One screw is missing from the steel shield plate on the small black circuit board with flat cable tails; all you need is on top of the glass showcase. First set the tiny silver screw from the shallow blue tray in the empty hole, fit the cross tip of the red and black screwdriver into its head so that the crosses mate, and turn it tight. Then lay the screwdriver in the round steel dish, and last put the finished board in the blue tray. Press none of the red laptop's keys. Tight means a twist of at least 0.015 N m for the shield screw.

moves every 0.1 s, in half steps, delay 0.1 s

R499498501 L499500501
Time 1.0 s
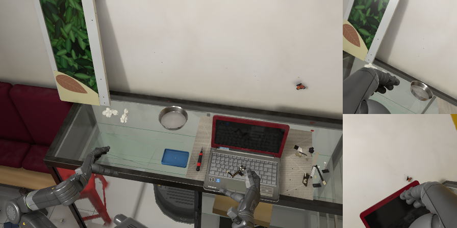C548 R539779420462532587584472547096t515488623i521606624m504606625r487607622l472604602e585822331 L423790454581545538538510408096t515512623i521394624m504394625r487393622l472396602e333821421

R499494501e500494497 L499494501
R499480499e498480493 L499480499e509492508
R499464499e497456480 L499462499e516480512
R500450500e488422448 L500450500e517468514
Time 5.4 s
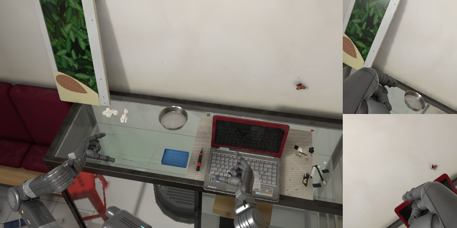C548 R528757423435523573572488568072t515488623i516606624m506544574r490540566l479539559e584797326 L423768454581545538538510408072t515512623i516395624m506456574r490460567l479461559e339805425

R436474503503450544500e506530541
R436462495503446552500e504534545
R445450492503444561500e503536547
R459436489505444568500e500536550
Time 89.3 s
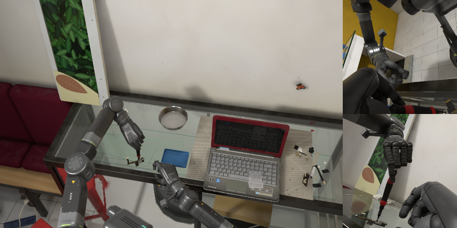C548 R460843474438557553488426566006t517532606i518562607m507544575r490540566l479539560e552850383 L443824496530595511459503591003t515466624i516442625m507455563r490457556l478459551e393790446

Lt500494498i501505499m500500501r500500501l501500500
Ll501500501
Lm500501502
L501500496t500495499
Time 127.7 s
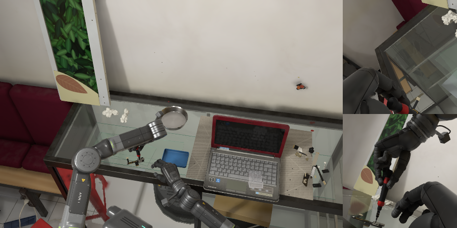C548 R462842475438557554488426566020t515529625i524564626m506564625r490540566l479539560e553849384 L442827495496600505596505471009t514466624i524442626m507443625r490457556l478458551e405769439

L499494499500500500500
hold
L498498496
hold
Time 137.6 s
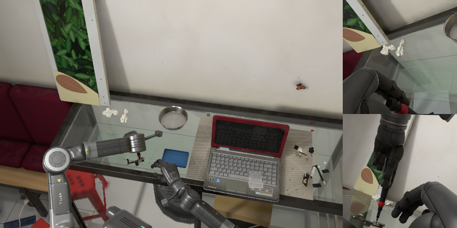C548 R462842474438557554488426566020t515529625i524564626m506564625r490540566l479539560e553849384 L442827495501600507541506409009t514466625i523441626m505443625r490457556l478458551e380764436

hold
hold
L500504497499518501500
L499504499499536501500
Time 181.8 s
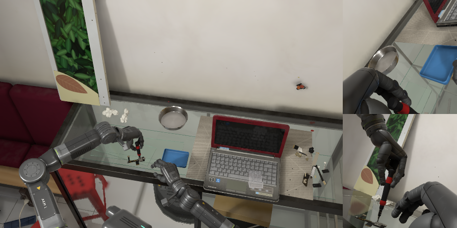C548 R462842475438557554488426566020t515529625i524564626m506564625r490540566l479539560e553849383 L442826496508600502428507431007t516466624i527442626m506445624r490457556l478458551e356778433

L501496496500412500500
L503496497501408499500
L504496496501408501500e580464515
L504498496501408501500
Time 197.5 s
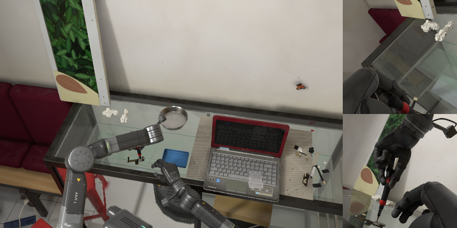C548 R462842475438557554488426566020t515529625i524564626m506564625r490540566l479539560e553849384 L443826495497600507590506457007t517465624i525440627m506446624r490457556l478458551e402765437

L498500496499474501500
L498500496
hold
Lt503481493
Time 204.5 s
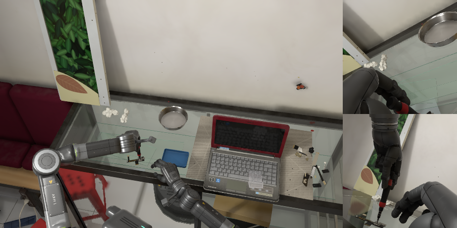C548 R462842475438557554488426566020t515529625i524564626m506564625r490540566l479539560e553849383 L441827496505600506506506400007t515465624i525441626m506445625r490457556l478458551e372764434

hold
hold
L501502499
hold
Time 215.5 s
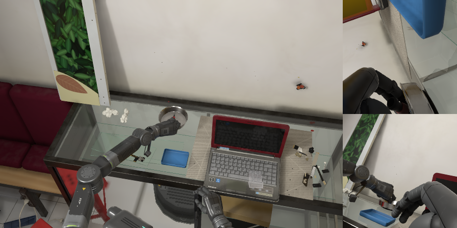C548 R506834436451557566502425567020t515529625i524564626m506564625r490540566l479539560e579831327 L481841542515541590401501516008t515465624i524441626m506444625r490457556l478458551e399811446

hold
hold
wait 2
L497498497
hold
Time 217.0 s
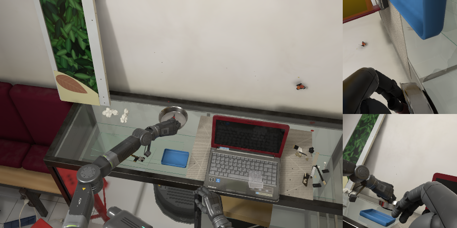C548 R506834436450557566502425567020t515529625i524564626m506564625r490540566l479539560e579831327 L481841542515541590401501516013t514468625i524439627m506442625r490457556l478458551e399811446

L499496499t501509499i500487498m500489500r500501504l501503503
Lt500506500i500488498r500502507l501502505
Lt500502500
Lr500500504
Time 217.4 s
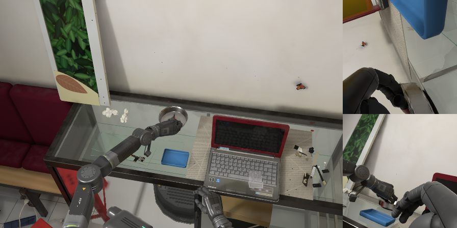C548 R506834436450557566502425567020t515529625i524564626m506564625r490540566l479539560e579831327 L481841542515541590401501516032t515476624i524427624m506431625r490459561l479461555e399811446

Lt500499500i500499500r500500502l500500502
Li500501500r500500502
Li500501501l500500502
Li500502501r500500502l500500502
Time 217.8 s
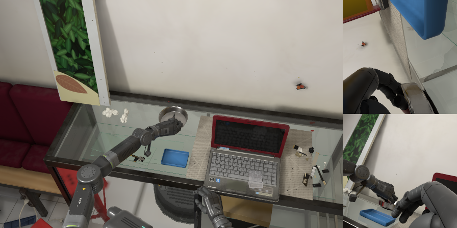C548 R506834436451557566502425567020t515529625i524564626m506564625r490540566l479539560e579831327 L481841542515541590401501516033t515476624i523426624m506430625r490459564l479461557e399811446

Li500503501
Li500503500
Li500503500
Li501503500
L494498500
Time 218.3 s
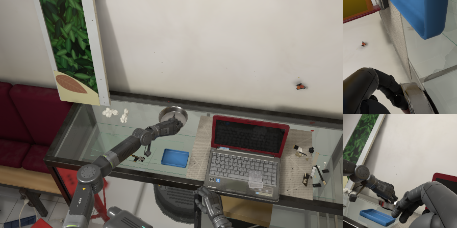C548 R506834436451557566502425567020t515529625i524564626m506564625r490540566l479539560e579831327 L481841542515541590401501516031t515476624i523430625m506430625r490459566l478461559e399811446

hold
hold
hold
hold
L499484499
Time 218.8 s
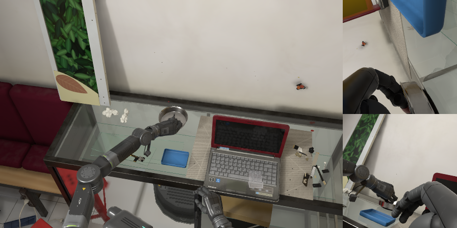C548 R506834436450557566502425567020t515529625i524564626m506564625r490540566l479539560e579831327 L480841542515541590401501516030t515476624i524432625m506430625r490459566l478461559e399811446

L501468496
L501452490494496497500i500499500
L498446482487490493500e490418502
L492448473481484491500e486398498
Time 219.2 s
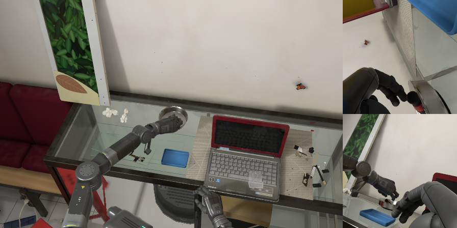C548 R506834436450557566502425567020t515529625i524564626m506564625r490540566l479539560e579831327 L481836542514542590401502515030t515476624i524432625m506430625r490459566l478461559e398807446

L486454471480482489500e487402496
L485468469477480489500e484428491
L486458471477480487500e486442492
L489470476481484491500e490462493
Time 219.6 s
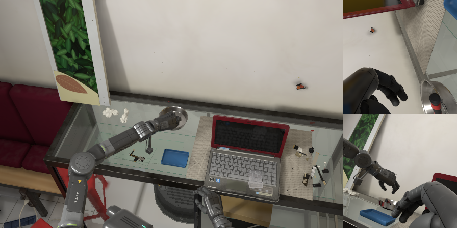C548 R506834436451557566502425567020t515529625i524564626m506564625r490540566l479539560e578831327 L479827536506554584401511500030t515476624i524431625m506430625r490459566l478461559e395788445

L491478483487488493500
L494488492
hold
hold
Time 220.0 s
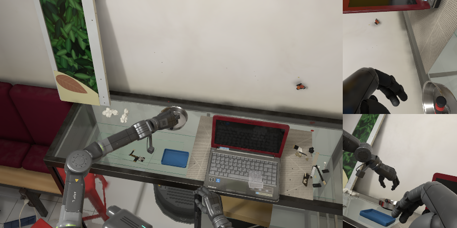C548 R506834436450557566502425567020t515529625i524564626m506564625r490540566l479539560e578831327 L477823533503560580401514493030t515476624i524431625m506430625r490459566l478461559e394782444

hold
hold
L498498496
L500498494
hold
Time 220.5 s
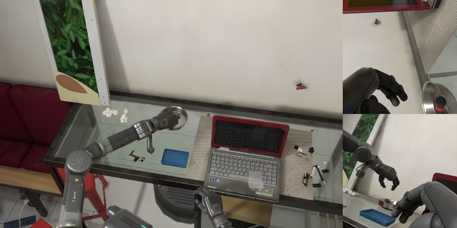C548 R506834436450557566502425567020t515529625i524564626m506564625r490540566l479539560e578831327 L478824533503560580401514493030t515476624i524431625m506430625r490459566l478461559e394782444

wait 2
Lt500501500i499498500m500501500
Lt500509501i498489502m499508496
Lt500521502i497477502m499519479
Lt500530500i494471499m500525460
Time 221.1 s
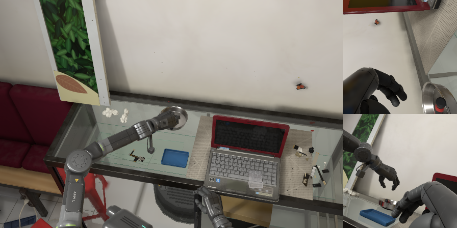C548 R506834436451557566502425567020t515529625i524564626m506564625r490540566l479539560e578831327 L478824532503560580401514493033t515478625i523427626m506433624r490459566l478461559e394782444

Lt500528497i493475496m501516458
Lm501505475
Lm501501490
Lm500500495
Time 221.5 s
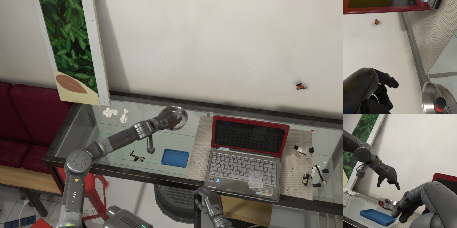C548 R506834436451557566502425567020t515529625i524564626m506564625r490540566l479539560e578831327 L478824532503560580401514493069t515509624i516396624m506456579r490459566l478461559e394782444

hold
hold
L486498492493494496500t500495501i499505501
L474498484486488492500t500488502i499513502
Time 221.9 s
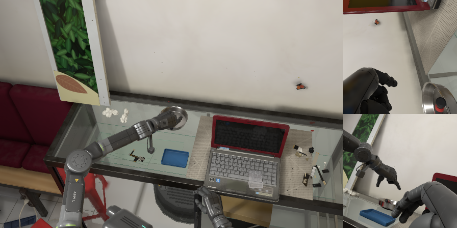C548 R506834436451557566502425567020t515529625i524564626m506564625r490540566l479539560e578831327 L478824532503560580401514493072t515512623i516394624m506456574r490459566l478461559e394782444

L462498476478482488500t500485501i499517498
L457500470474478487500t500486496i500514494
L452500469473476485500t500489491i500511487
L452500469471474487500t501489484i502511485
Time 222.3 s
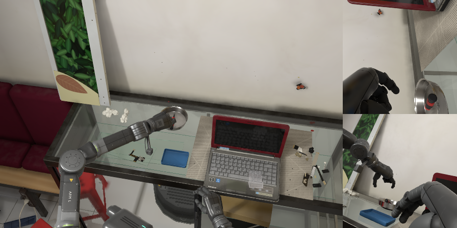C548 R506834436450557566502425567020t515529625i524564626m506564625r490540566l479539560e578831327 L471824528499571571404519479047t515497624i515413622m506456574r490459566l478461559e387781444

L452502469471474487500t501491486i502511489
L454506470471476487500t501489490i502510495
L452510472470476485500t500495498i500498500e463492490
L455512472470476485500t500495498i500502499m500500499r500500499l501500499e466492490
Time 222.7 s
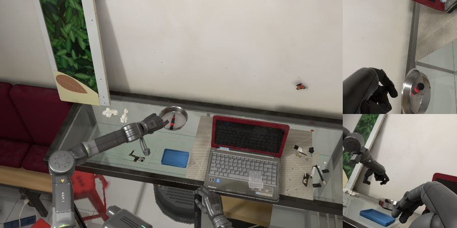C548 R506834436450557566502425567020t515529625i524564626m506564625r490540566l479539560e578831327 L462826522495583555412522458028t516484608i517426608m506456574r490459566l478461559e379779442

L455514472473476485500t500497500i500503500m500501500r500501500l501500500
L454518473471476487500t501497499
L455522475471474487500t500498500m500500501l500500501
L458524474471476487500t500498500
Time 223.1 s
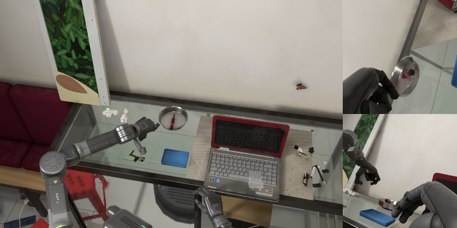C548 R506834436451557566502425567020t515529625i524564626m506564625r490540566l479539560e578831327 L453829516497593536423521440020t516478607i517429608m506457574r490460566l479461559e371779440

L458526474473476485500t500499500
L457528476471476487500t501497499i501505498m500500498r500500499l500500499
L457528476471476487500t500499500i500501500m500500499r500499500l501500500
L458528477471476487500l501500500
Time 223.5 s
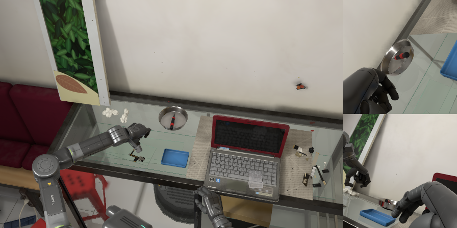C548 R506834436450557566502425567020t515529625i524564626m506564625r490540566l479539560e578831327 L445835510501599517437514424018t517476606i517431608m506456574r490460566l479461560e365781438

L460528479474476487500m500500501l500500501e470510488
L465524478476480488500i500499500e477504489
L473518482481484491500e480508492
L478512488487488493500e486508495
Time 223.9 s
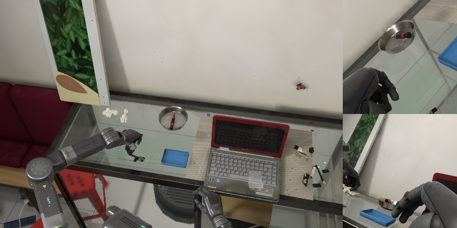C548 R506834436451557566502425567020t515529625i524564626m506564625r490540566l479539560e578831327 L438841505510600499451504413017t516475607i517431608m506456574r490459566l479461560e359783436

hold
hold
L499498499
hold
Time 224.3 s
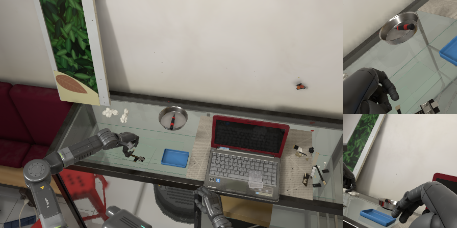C548 R506834436451557566502425567020t515529625i524564626m506564625r490540566l479539560e578831327 L435843503513599494456500410017t516475607i517431608m506456574r490459566l479461560e357784435

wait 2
L504504496
L513512493
L519520488
L522522488
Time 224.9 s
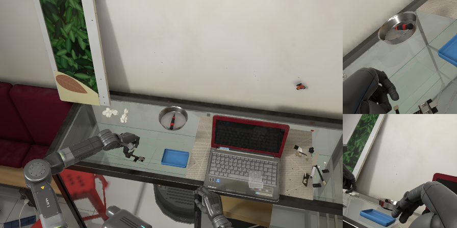C548 R506834436451557566502425567020t515529625i524564626m506564625r490540566l479539560e578831327 L436844503513599494456500410017t516475607i517431608m506456574r490459566l479461560e357785436

L524524487
L522526488
L517530488
L511530491
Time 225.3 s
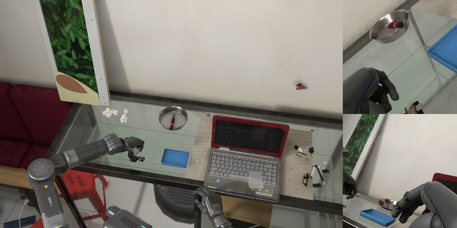C548 R506834436451557566502425567020t515529625i524564626m506564625r490540566l479539560e578831327 L441850500512599494456500410017t516475607i517431608m506456574r490459566l479461560e360786437

L505524494
L503516497
hold
L499502499
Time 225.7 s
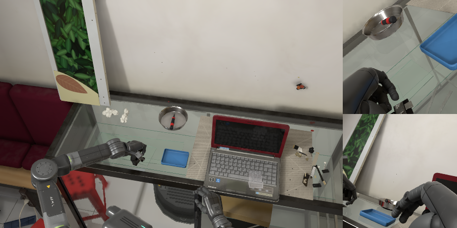C548 R506834436451557566502425567020t515529625i524564626m506564625r490540566l479539560e578831327 L443855499512599494456500410017t516475607i517431608m506456574r490459566l479461560e361788438

hold
hold
hold
Lt501495500i500505500
hold
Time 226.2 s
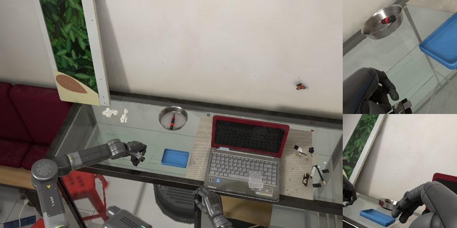C548 R506834436451557566502425567020t515529625i524564626m506564625r490540566l479539560e578831327 L443856499513599494456500410017t516475607i517431608m506456574r490459566l479461560e361789438

Li501505500
Li501505500
Lt500502500i500501500
Lt500500499i500503499m500500499r500500498l500500498
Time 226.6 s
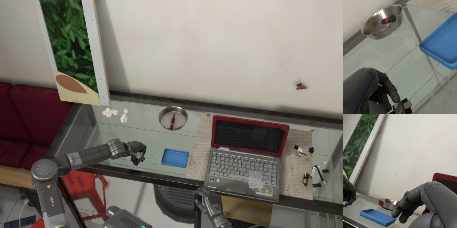C548 R506834436451557566502425567020t515529625i524564626m506564625r490540566l479539560e578831327 L443856499513599494456500410011t517472607i518436608m506456574r490459566l479461560e361789438

Lt500499498i500502498m500500497r500500497
Lt500497499i500504499l501500497
Li501504499m500500497r500500497
Lm500500497r500500497l501499497
L499498499i501504498m500500497
